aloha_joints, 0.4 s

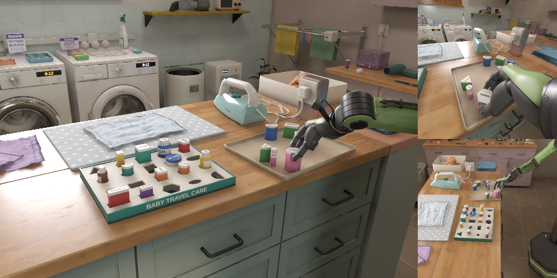R joints -11 43 115 -78 111, 451 -424 58, 49 7 -87, 15 -99 0, 34, tips 15 21 124, 24 70 125, 6 70 125, -10 40 65. Torso joints 773. Base. Camera 425 495 467, 26 -88 -39, -96 -29 2
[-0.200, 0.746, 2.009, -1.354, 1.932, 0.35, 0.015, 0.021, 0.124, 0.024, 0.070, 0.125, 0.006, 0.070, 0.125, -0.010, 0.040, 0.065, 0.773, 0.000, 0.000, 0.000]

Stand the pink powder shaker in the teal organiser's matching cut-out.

[-0.193, 0.758, 2.033, -1.385, 1.939, 0.19, 0.016, 0.034, 0.122, 0.024, 0.066, 0.124, 0.006, 0.066, 0.124, -0.010, 0.040, 0.061, 0.773, 0.000, 0.000, 0.000]
